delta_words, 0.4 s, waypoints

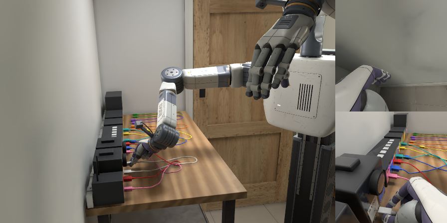R -155 512 1011, -61 79 -6, -10 0 99, 2, tips 15 33 124, 16 56 126, 7 45 63, -10 43 56, -22 42 51. L 200 118 546, 0 100 0, 77 0 64, 96, tips 15 12 123, 21 -106 124, 4 -106 125, -13 -107 122, -28 -104 102. Base. Camera 551, -1 29 96, 100 2 0

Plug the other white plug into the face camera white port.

R left 3 down 1 near 1 tipaway 0 close 2t505527489i505473486m500499500r500499500l501500500 L left 1 B500500500
